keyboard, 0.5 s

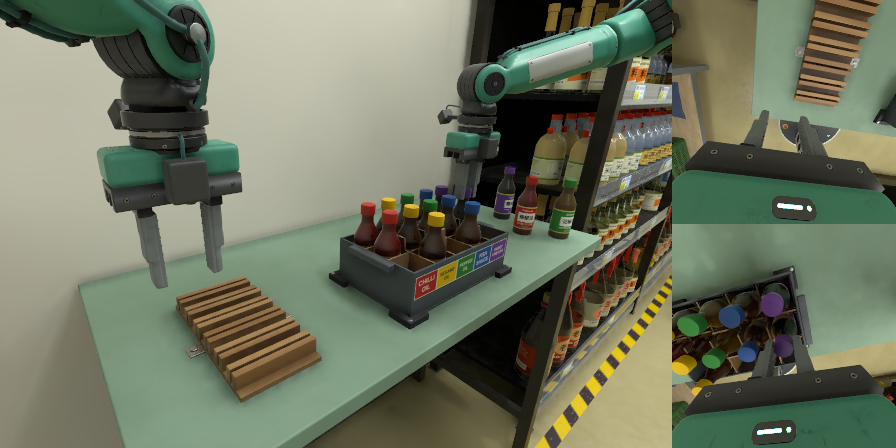R 270 196 734, -1 100 0, 82 1 57, 26. L -148 172 335, 0 100 0, 78 0 62, 44. Base. Camera 353, 1 35 94, 100 -2 0

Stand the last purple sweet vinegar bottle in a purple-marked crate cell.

R> f9 z18
